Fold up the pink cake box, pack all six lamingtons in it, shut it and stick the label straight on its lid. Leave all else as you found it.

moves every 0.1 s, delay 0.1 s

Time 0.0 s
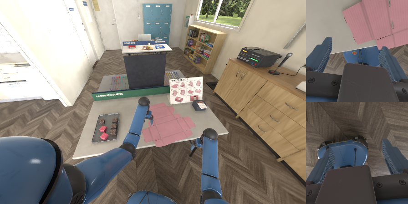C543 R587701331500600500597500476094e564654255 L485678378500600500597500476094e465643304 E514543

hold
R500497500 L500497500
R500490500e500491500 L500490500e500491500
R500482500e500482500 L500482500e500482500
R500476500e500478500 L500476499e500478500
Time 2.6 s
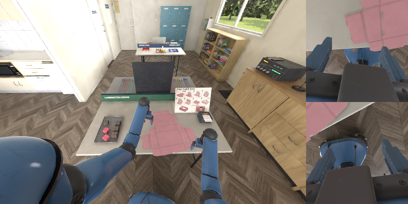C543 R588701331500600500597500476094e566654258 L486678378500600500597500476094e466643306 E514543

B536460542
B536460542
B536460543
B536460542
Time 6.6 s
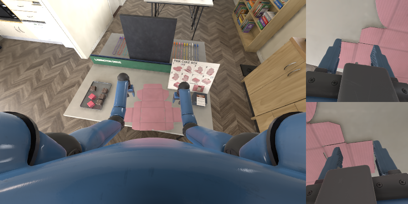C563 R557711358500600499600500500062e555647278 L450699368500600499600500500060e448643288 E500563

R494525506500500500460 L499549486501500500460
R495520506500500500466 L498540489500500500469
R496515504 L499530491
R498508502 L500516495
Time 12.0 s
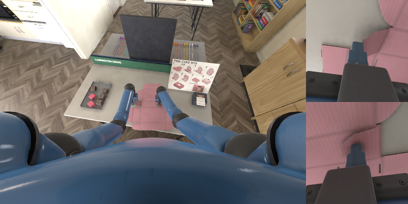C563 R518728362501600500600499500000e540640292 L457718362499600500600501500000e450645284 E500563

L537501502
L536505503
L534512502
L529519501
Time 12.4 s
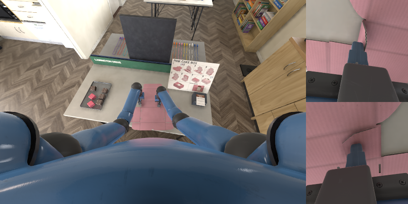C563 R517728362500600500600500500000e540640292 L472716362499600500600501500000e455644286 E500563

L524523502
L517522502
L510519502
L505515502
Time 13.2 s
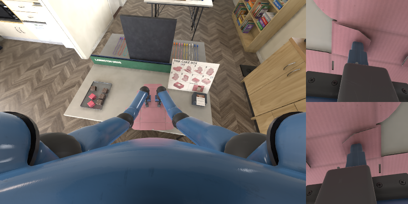C562 R517728363500600501600500500000e540640293 L484728362500600500600500500000e461640293 E500563

R502471485 L497473486
R506460478 L494460479
R510459473 L491458474
R518467468 L484466469
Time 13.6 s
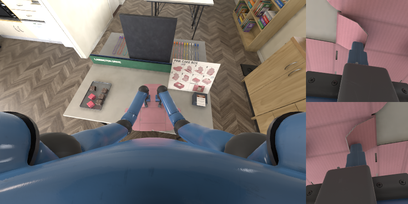C563 R518718355500600500600500500000e543645279 L483718355500600500600500500000e458645279 E500563

R525477466 L477477466
R529488465 L471487465
R531494465 L469493464
R532497464 L468498463
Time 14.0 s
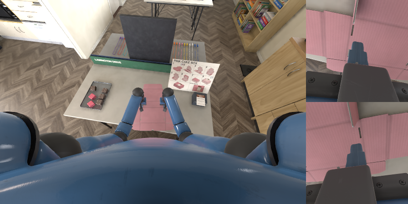C563 R528707342500600501600500500000e549650264 L474707342500600500600500500000e452650265 E500563

R531500462 L469501462
R530505462 L470504461
R530509463 L471508462
R528515465 L473515465
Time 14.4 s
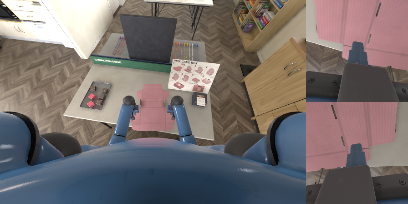C563 R540707327500600500600500500000e555652246 L462707327500600500600500500000e446652246 E500563

R525521467 L475521467
R518530473 L482530473
R510536480 L490536479
R504526489 L496526488
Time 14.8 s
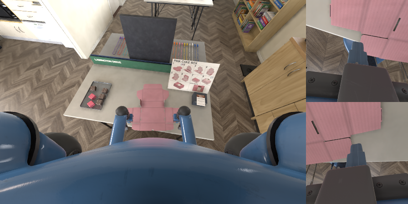C563 R552717311500600500600500500000e555651232 L450717311500600500600500500000e446651232 E500563

R501509496
L500501500
hold
R500501500 L500501500
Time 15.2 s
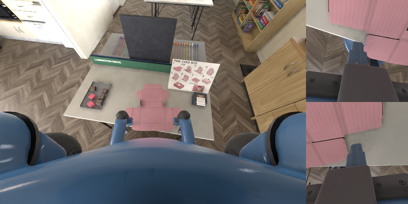C563 R553724308500600500600500500000e555650229 L449724308500600500600500500000e446650229 E500563

R498510499 L502510499
R495520497 L504520498
R495518498 L504518499
R496511500 L504510500
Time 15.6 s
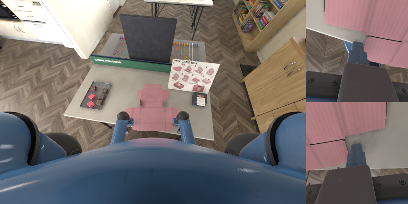C563 R553727308500600500600500500000e555651230 L449727307500600500600500500000e446651230 E500563

R493504500 L505504500
R490501499 L506502500
R493499500 L505502500
R497496501
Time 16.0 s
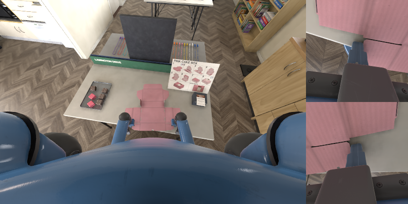C563 R549731307501600500600499500000e556651231 L451731308499600500600501500000e445651231 E500563

R497489501
R495484500
R491480500
R487477500
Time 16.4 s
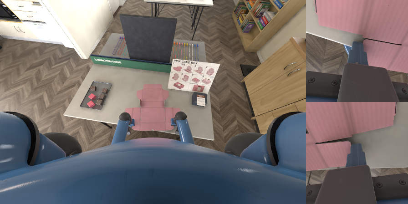C563 R549726307501600500600499500000e556651230 L451731307499600500600501500000e445651231 E500563

R481478500
R475482500
R468490500
R463499500
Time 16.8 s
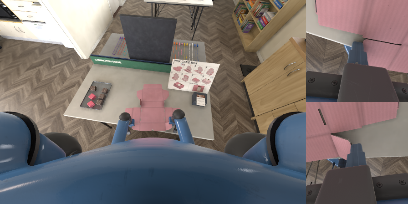C563 R542716308501600500600499500000e558651230 L451731308499600500600501500000e445651231 E500563

R464504501
R466509501
R471516500
R476522500
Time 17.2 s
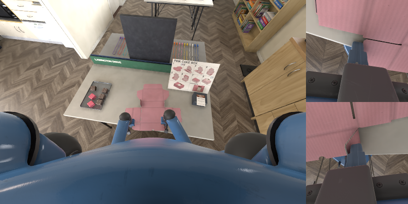C563 R526718307501600500600499500000e560651236 L452731307499600500600501500000e445651231 E500563

R483522500
R489519500
R495515501
R499511501
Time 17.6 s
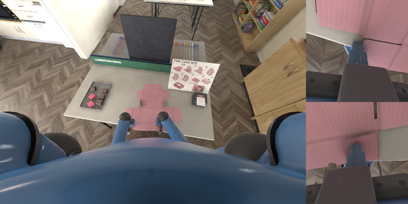C563 R518727307501600500600499500000e559652241 L452731307499600500600501500000e445651231 E500563

R500509501
hold
R500509500
hold
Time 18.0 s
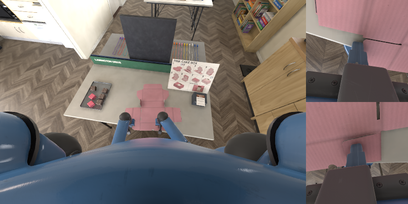C563 R517728308500600500600500500000e558652242 L452731308499600500600501500000e445651232 E500563

L503502500
L504502500
L506501500
L506499500
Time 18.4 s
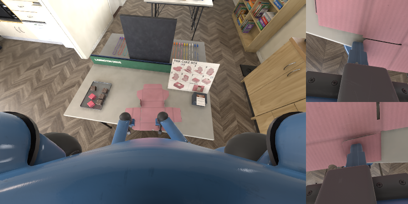C563 R518728308500600500600500500000e558652242 L452731308499600500600501500000e445651232 E500563

L506496500
L506489500
L508483500
L512480500
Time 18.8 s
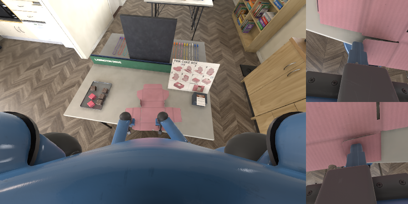C563 R518728308501600500600499500000e559652242 L453727308498600500600502500000e445651231 E500563

L515479500
L521480500
L527483500
L534491500
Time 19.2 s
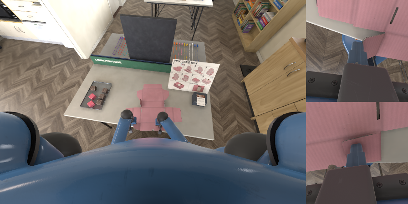C563 R518728308501600500600499500000e559652242 L457718308498600500600502500000e444650230 E500563

L538499502
L536504502
L534510501
L530517502
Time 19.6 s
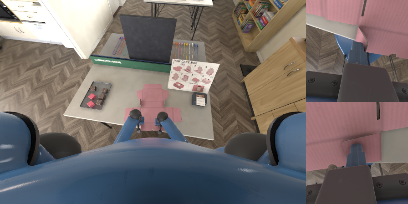C563 R517728308500600500600500500000e558652242 L472717308499600500600501500000e441651235 E500563

L525522502
L517522502
L511519501
L505514501
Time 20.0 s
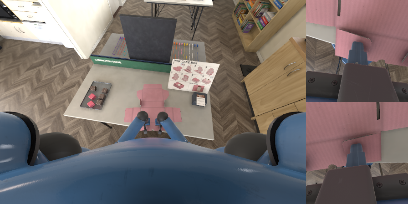C563 R517728308500600500600500500000e558652242 L483726308499600500600501500000e442652241 E500563

L501511501
R500508501 L500509501
R500505501 L499507502
R501490508 L498492508
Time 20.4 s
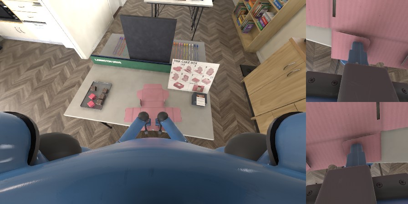C562 R517728309500600501600500500000e558652243 L484728309500600500600500500000e443652243 E500563

R502472516 L497474516
R506460521 L494461520
R511460520 L489460520
R520469521 L480468521
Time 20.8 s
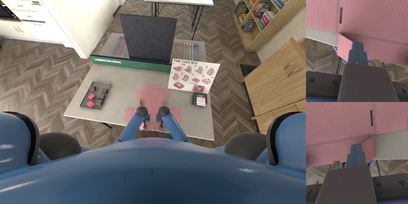C563 R519718312500600500600500500000e557652242 L483718312500600500600500500000e444652243 E500563

R530479523 L470478523
R537489523 L463489523
R540497522 L460497522
R542503519 L458502519
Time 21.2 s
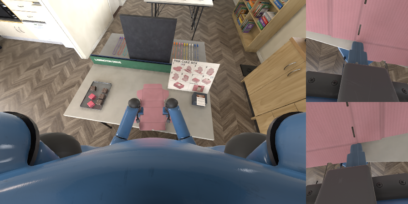C563 R531708323500600500600500500000e555652247 L471708323500600500600500500000e446652247 E500563

R543507516 L456506515
R544509512 L455509512
R545511510 L455511510
R544514509 L456514508
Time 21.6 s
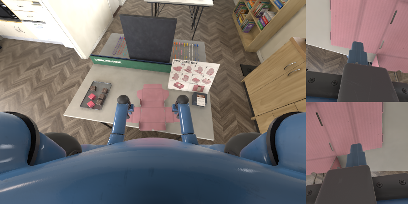C563 R552710331499600500600501500000e554652250 L449710331501600499600499500000e447652251 E500563

R542518508 L458518508
R537525506 L463525506
R530531503 L470531503
R518522501 L482523500
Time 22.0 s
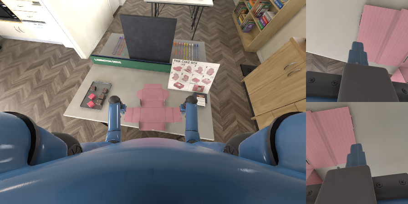C563 R568718333499600500600501500000e556652255 L434718334501600499600499500000e445652255 E500563

R506509499
hold
hold
hold
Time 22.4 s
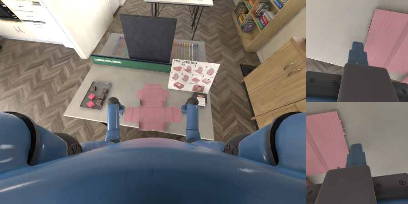C563 R573724334500600500600500500000e556652256 L429723334500600500600500500000e445652256 E500563

hold
R498511502 L503512501
R496522503 L505522501
R495519502 L505518501
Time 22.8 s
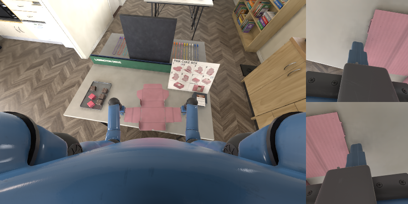C563 R572727334500600500600500500000e556652257 L430727334500600499600500500000e445652257 E500563

R495509501 L504510501
R493503500 L505504501
R491501499 L506502500
R493499500 L505502500
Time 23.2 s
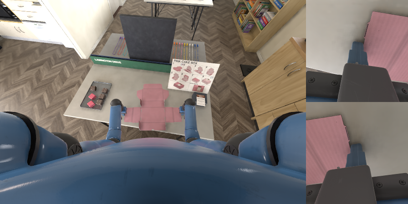C563 R569731335501600500600499500000e556652259 L432731335500600500600500500000e445652259 E500563

R496495500
R496489500
R494484500
R490480500
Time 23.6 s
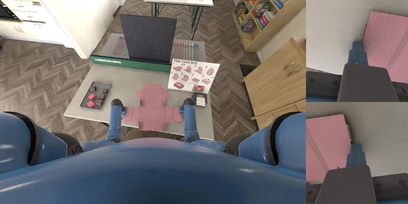C563 R568727335501600500600499500000e556652258 L432731334499600500600501500000e445652258 E500563

R486478500
R480480500
R475483500
R468490499
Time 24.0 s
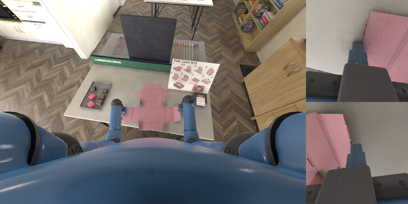C563 R564719335502600500600498500000e555652256 L432731335499600500600501500000e445652258 E500563

R463499499
R463506500
R466509501
R470515501
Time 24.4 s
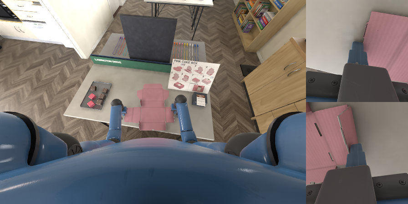C563 R548717335501600500600499500000e554652255 L433731334499600500600501500000e445652258 E500563

R475520500
R482522500
R488522500
R494518501
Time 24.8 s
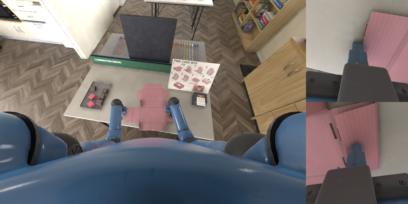C563 R539725335501600500600499500000e553652257 L432731334499600500600501500000e445652258 E500563

R498512500
R500506500
hold
hold
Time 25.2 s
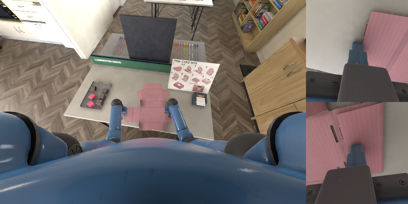C563 R537729335501600500600499500000e552652259 L432731335499600500600501500000e445652259 E500563

L505502500
L506501500
L506499500
L506495500
L506489500
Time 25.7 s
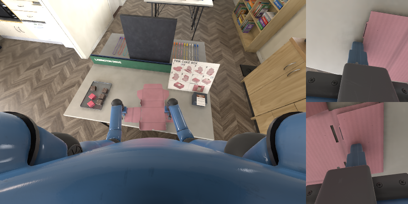C563 R538729335501600500600499500000e553652259 L433730334499600500600501500000e446652258 E500563

L508484500
R499505500 L511480500
L515478500
L521480500
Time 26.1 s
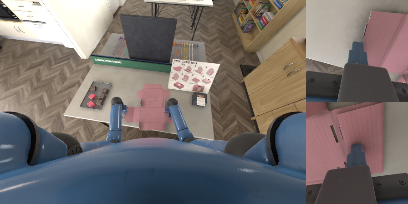C563 R538729335501600500600499500000e552652259 L435722335498600500600502501000e446652257 E500563

L527483500
L533491501
L538500501
L537506501
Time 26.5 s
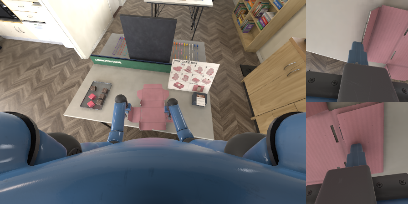C563 R537729335501600500600499500000e552652259 L446716335499600500600501500000e446652256 E500563

L534509501
L530515501
L526520501
L519522501
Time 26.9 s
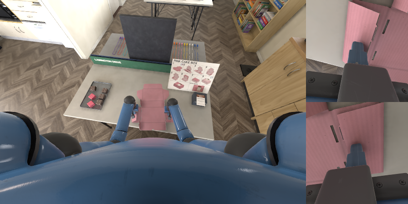C563 R537729335501600500600499500000e552652259 L460721335499600500600501500000e448652256 E500563

L512522500
L506517500
L502512501
R499503500 L500506501
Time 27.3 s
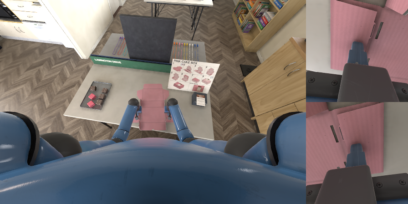C563 R537729335501600500600499500000e552652259 L465729334500600500600500500000e449652259 E500563

R502501500 L497502501
R517492500 L482493501
R534485500 L465485501
R538491500 L461490499
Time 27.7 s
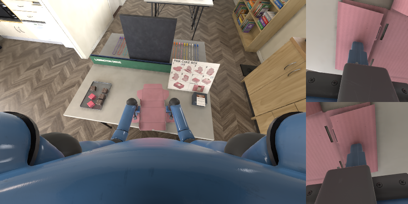C563 R542727334500600500600500500000e553652257 L460727334500600500600500500000e448652257 E500563

R534503499 L465502498
R522513499 L478513499
R508517500 L492517500
R498512501 L503511501
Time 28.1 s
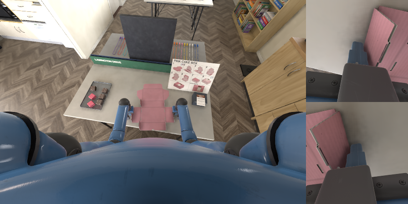C563 R554729335500600500600500500000e554652257 L448729334500600500600500500000e447652257 E500563

R492503501 L508503501
R493499500 L507498500
R496494500 L504494500
R496486501 L503487501
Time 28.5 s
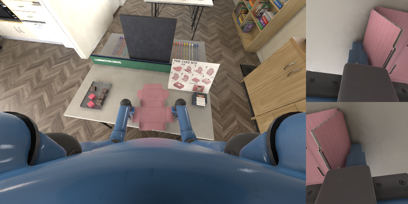C563 R552730335501600500600499500000e554652257 L450730334500600500600500500000e447652257 E500563

R494480500 L505480500
R490476499 L510476499
R488476499 L512476499
R498482500 L502482500
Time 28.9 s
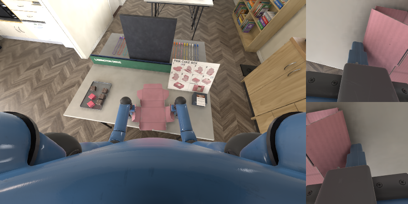C563 R550721335501600500600499500000e554652256 L452721334499600500600501500000e447652255 E500563

R509485501 L490485500
R511476501 L488476500
R509466500 L492466500
R505476499 L496476499
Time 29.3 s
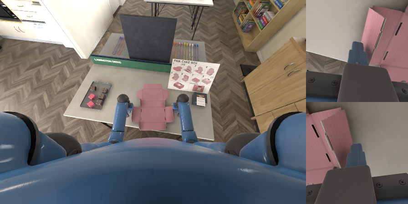C563 R552714335500600500600500500000e554652254 L449714334500600500600500500000e447652254 E500563

L498492499
hold
hold
hold
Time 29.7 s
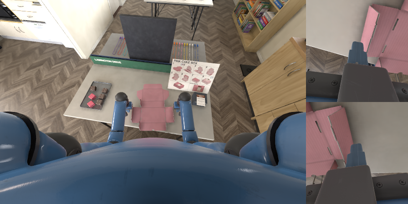C563 R554708335500600500600500500000e554652255 L448707334500600500600500500000e447652255 E500563

hold
R498495494500492500510 L514493501501499496500
R496491489500484500516 L527486503501498492500
R495490487500481500500 L532486504501498490500
